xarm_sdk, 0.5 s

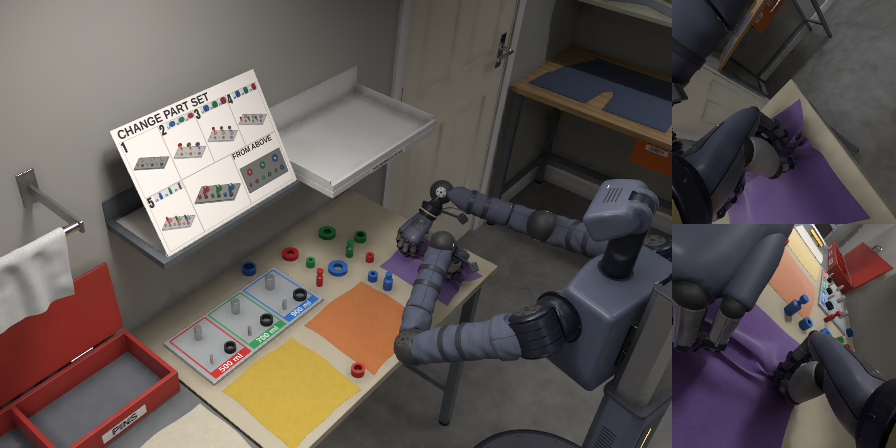R 642 54 14, 12 4 -99, -19 98 1, 0, tips 16 31 123, 21 44 123, 5 43 124, -12 47 121, -28 49 109. L 501 13 16, 12 0 -99, -19 98 -2, 16, tips 15 -29 125, 21 -60 126, 4 -59 126, -12 -58 122, -28 -62 109. Base. Camera -517 1280 1431, 62 -49 -62, -60 -80 4
right.set_servo_cartesian([642.1, 54.4, 14.3, 179.3, 7.1, -169.2])
right.set_gripper_position(0)
right.move_thumb(15.5, 30.6, 123.4)
right.move_index(20.6, 43.5, 123.2)
right.move_middle(4.7, 43.5, 123.8)
right.move_ring(-12.5, 47.0, 121.2)
right.move_little(-27.6, 49.0, 109.4)
left.set_servo_cartesian([501.1, 13.3, 16.5, -178.7, 7.0, -168.8])
left.set_gripper_position(139)
left.move_thumb(14.8, -28.6, 124.7)
left.move_index(21.1, -59.8, 126.2)
left.move_middle(4.3, -58.9, 125.5)
left.move_ring(-12.1, -58.3, 121.7)
left.move_little(-27.6, -61.7, 109.3)
base.move(0.0, 0.0, 0.0)

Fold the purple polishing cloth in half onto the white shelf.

right.set_servo_cartesian([641.9, 55.4, 12.6, 179.2, 7.0, -169.2])
right.move_thumb(20.3, 67.7, 105.4)
right.move_index(17.9, 25.6, 113.3)
right.move_middle(5.1, 35.5, 119.1)
right.move_ring(-12.4, 46.8, 121.1)
right.move_little(-27.0, 49.4, 109.3)
left.set_servo_cartesian([501.7, 12.8, 14.4, -178.9, 6.9, -168.8])
left.set_gripper_position(0)
left.move_thumb(14.8, -39.4, 124.8)
left.move_index(21.4, -53.2, 125.4)
left.move_middle(4.3, -48.4, 125.7)
left.move_ring(-12.1, -48.7, 121.8)
left.move_little(-27.8, -50.9, 109.4)
